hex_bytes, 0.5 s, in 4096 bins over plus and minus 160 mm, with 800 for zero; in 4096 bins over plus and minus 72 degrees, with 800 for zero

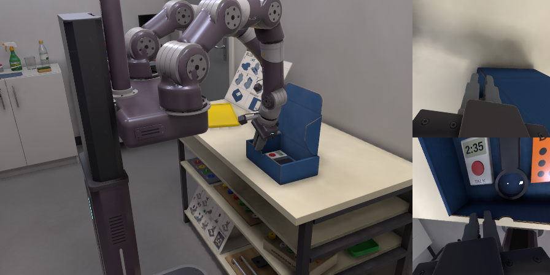R 166 548 1194, -16 91 39, 35 42 -84, 11. L 280 505 1372, 17 94 -29, 35 -33 -88, 12. Base. Camera 635, -2 39 92, 100 4 0

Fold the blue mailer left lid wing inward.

805801803800800800DE97FB81B807800800800DE7800800800
